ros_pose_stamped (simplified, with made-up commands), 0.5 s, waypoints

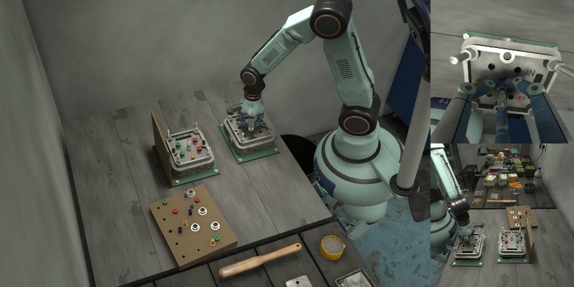R 244 -224 77, 0 1 -100, -37 -93 -1, 11, tips 0 -13 146, 12 7 146, -12 7 146. Base. Camera 791 885 1287, -24 -64 -73, -94 34 1
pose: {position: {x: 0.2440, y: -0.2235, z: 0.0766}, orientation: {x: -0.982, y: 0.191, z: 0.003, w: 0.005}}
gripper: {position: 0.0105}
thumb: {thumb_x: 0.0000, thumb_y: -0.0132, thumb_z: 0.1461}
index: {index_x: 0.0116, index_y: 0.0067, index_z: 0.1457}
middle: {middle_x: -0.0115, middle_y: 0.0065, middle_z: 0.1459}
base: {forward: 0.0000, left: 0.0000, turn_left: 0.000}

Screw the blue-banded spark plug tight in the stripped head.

pose: {position: {x: 0.2439, y: -0.2236, z: 0.0770}, orientation: {x: -0.748, y: 0.664, z: 0.004, w: 0.003}}
gripper: {position: 0.0000}
thumb: {thumb_x: 0.0000, thumb_y: 0.0012, thumb_z: 0.1387}
index: {index_x: -0.0064, index_y: -0.0035, index_z: 0.1339}
middle: {middle_x: 0.0071, middle_y: -0.0044, middle_z: 0.1332}
base: {forward: 0.0001, left: -0.0002, turn_left: 0.000}
